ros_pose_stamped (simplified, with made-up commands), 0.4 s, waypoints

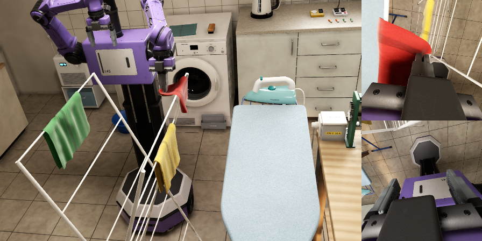R 284 30 1384, 0 0 -100, 0 -100 0, 94. L 525 349 1286, 27 -1 -96, -5 -100 0, 2. Camera 1804 747 2028, -80 -22 -56, -18 98 -12
right_pose: {position: {x: 0.2836, y: 0.0300, z: 1.3841}, orientation: {x: -1.000, y: 0.000, z: -0.001, w: 0.001}}
right_gripper: {position: 0.0940}
left_pose: {position: {x: 0.5248, y: 0.3490, z: 1.2860}, orientation: {x: 0.990, y: -0.026, z: 0.139, w: 0.002}}
left_gripper: {position: 0.0021}

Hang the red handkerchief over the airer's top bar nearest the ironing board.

right_pose: {position: {x: 0.2835, y: 0.0302, z: 1.3841}, orientation: {x: -1.000, y: 0.000, z: -0.001, w: 0.001}}
left_pose: {position: {x: 0.5247, y: 0.3499, z: 1.2754}, orientation: {x: 0.990, y: -0.026, z: 0.139, w: 0.002}}
left_gripper: {position: 0.0000}
